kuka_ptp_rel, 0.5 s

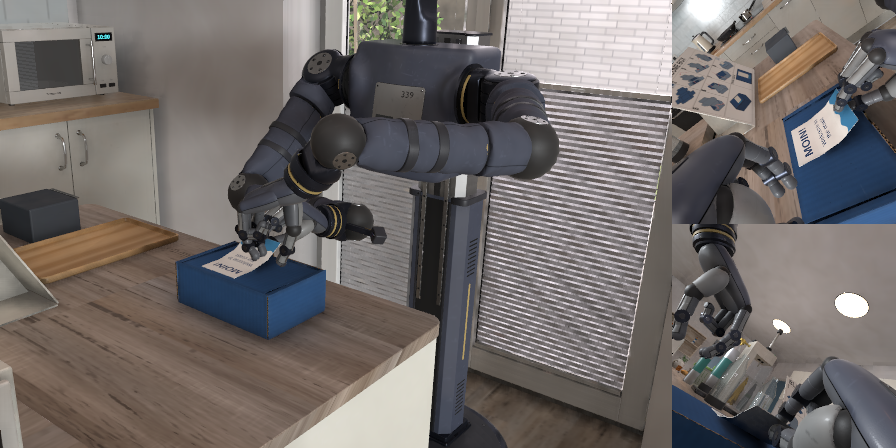R joints 44 9 -86 101 -58 -99 85, 542 29 969, 89 -16 -42, 41 -10 91, 0, tips 15 42 123, 17 52 125, 6 45 62, -10 43 56, -22 42 51. L joints 85 35 -78 65 116 -70 -55, 636 141 1002, 1 -8 -100, -17 98 -8, 25, tips 15 -27 124, 24 -67 126, 7 -67 125, -10 -40 66, -22 -39 60. Torso joints 679. Base. Camera 1328 833 1379, -73 -60 -32, -64 77 2

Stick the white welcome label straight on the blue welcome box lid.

R: PTP_REL {A1 0.03, A2 -0.13, A3 -0.05, A4 -0.11, A5 0.00, A6 -0.04, A7 -0.05}
L: PTP_REL {A1 3.41, A2 -11.98, A3 -5.23, A4 -4.26, A5 -7.76, A6 -4.16, A7 5.49}
L: GRIP(25.4)
